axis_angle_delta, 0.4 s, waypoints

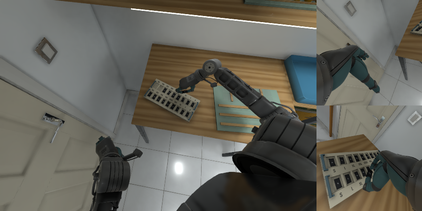R 369 -434 69, 0 0 -100, 60 80 0, 18, tips 17 24 106, 17 69 108, 7 44 63, -10 42 56. L 368 48 179, 0 0 -100, -100 0 0, 96, tips 15 12 123, 21 -106 124, 4 -106 125, -13 -107 122. Base. Head -45 66. Camera 202 -42 756, 29 -29 -91, -71 -71 0

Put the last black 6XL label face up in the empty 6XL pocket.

right position: 8.3 3.2 -0.3; rotation: 0.00 0.00 1.00 28.0; gripper: 0.3; thumb: -0.1 0.3 -0.1; index: 0.1 -0.6 -0.2; middle: 0.0 0.0 0.0; ring: 0.0 -0.1 0.1
left position: 0.0 0.0 0.0; rotation: -0.53 0.84 -0.14 0.1
head: 0.1 0.0
